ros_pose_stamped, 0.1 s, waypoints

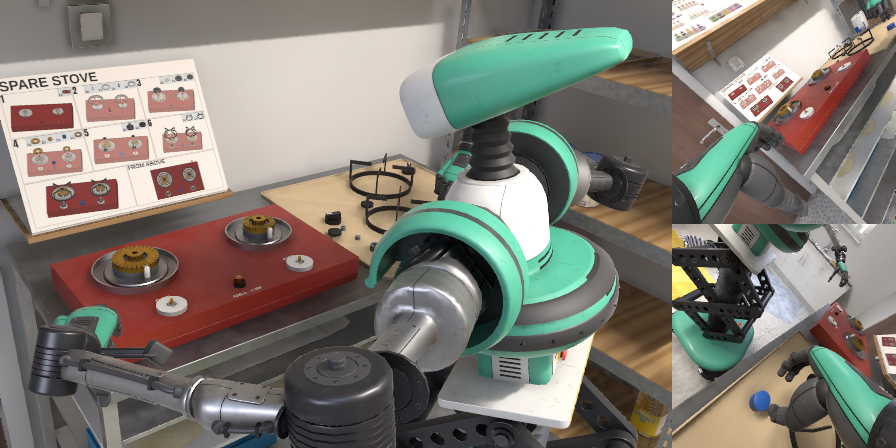R 234 -461 75, 2 0 -100, 14 99 1, 41, tips 15 19 124, 24 75 126, 6 75 125, -10 40 66, -21 39 60. L 478 382 121, 23 -32 -92, -52 76 -39, 90, tips 15 6 125, 21 -99 126, 4 -99 125, -12 -100 122, -28 -99 104. Base. Camera -115 938 729, 38 -81 -44, -89 -44 5
right_pose: {position: {x: 0.2341, y: -0.4612, z: 0.0748}, orientation: {x: 0.072, y: 0.997, z: 0.002, w: 0.012}}
right_gripper: {position: 0.0413}
right_thumb: {thumb_x: 0.0151, thumb_y: 0.0187, thumb_z: 0.1245}
right_index: {index_x: 0.0236, index_y: 0.0749, index_z: 0.1255}
right_middle: {middle_x: 0.0062, middle_y: 0.0752, middle_z: 0.1253}
right_ring: {ring_x: -0.0097, ring_y: 0.0403, ring_z: 0.0659}
right_little: {little_x: -0.0214, little_y: 0.0394, little_z: 0.0597}
left_pose: {position: {x: 0.4783, y: 0.3815, z: 0.1212}, orientation: {x: -0.292, y: 0.935, z: -0.191, w: 0.064}}
left_gripper: {position: 0.0899}
left_thumb: {thumb_x: 0.0154, thumb_y: 0.0057, thumb_z: 0.1248}
left_index: {index_x: 0.0210, index_y: -0.0995, index_z: 0.1257}
left_middle: {middle_x: 0.0041, middle_y: -0.0988, middle_z: 0.1252}
left_ring: {ring_x: -0.0124, ring_y: -0.0999, ring_z: 0.1216}
left_little: {little_x: -0.0280, little_y: -0.0993, little_z: 0.1044}
base: {forward: 0.0000, left: 0.0000, turn_left: 0.000}

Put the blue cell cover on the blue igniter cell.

right_pose: {position: {x: 0.2273, y: -0.4677, z: 0.0504}, orientation: {x: 0.048, y: 0.999, z: 0.000, w: 0.006}}
right_gripper: {position: 0.0408}
right_thumb: {thumb_x: 0.0152, thumb_y: 0.0188, thumb_z: 0.1245}
right_index: {index_x: 0.0234, index_y: 0.0753, index_z: 0.1255}
right_middle: {middle_x: 0.0062, middle_y: 0.0755, middle_z: 0.1253}
right_ring: {ring_x: -0.0098, ring_y: 0.0405, ring_z: 0.0661}
right_little: {little_x: -0.0212, little_y: 0.0395, little_z: 0.0598}
left_pose: {position: {x: 0.4786, y: 0.3815, z: 0.1209}, orientation: {x: -0.290, y: 0.936, z: -0.189, w: 0.058}}
left_thumb: {thumb_x: 0.0154, thumb_y: 0.0059, thumb_z: 0.1249}
left_index: {index_x: 0.0210, index_y: -0.0996, index_z: 0.1256}
left_middle: {middle_x: 0.0041, middle_y: -0.0990, middle_z: 0.1252}
left_ring: {ring_x: -0.0124, ring_y: -0.0997, ring_z: 0.1216}
left_little: {little_x: -0.0281, little_y: -0.0999, little_z: 0.1047}
base: {forward: -0.0002, left: -0.0004, turn_left: 0.000}
